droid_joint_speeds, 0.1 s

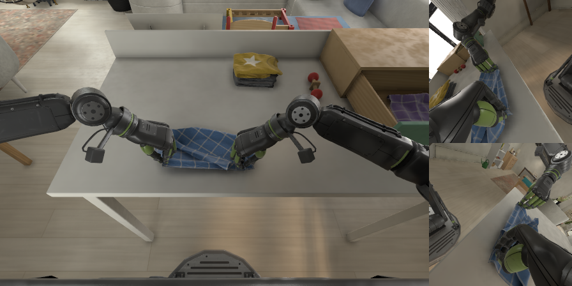R joints 55 45 -67 108 91 -64 -44, 393 -92 863, 1 1 -100, -9 100 1, 0, tips 16 46 119, 22 58 124, 4 56 123, -13 56 121, -28 58 109. L joints 87 58 -102 116 104 -45 -36, 384 138 902, 0 0 -100, -9 100 0, 0, tips 13 -38 125, 18 -51 125, 4 -48 126, -12 -47 122, -27 -49 109. Torso joints 418. Base. Head 0 54. Camera 95 0 1377, 59 0 -81, 0 -100 0

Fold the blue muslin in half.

[0.02, -0.03, -0.01, 0.03, -0.03, -0.01, 0.08, 1.00, 0.000, 0.000, 0.000, 0.000, 0.000, 0.000, 0.000, 0.000, 0.000, 0.000, 0.000, 0.000, 0.000, 0.000, 0.000, 0.00, 0.00, 0.00, 0.00, 0.00, 0.00, 0.00, 1.00, 0.000, 0.000, 0.000, 0.000, 0.000, 0.000, 0.000, 0.000, 0.000, 0.000, 0.000, 0.000, 0.000, 0.000, 0.000, 0.000, 0.000, 0.000, 0.00, 0.00, 0.00]
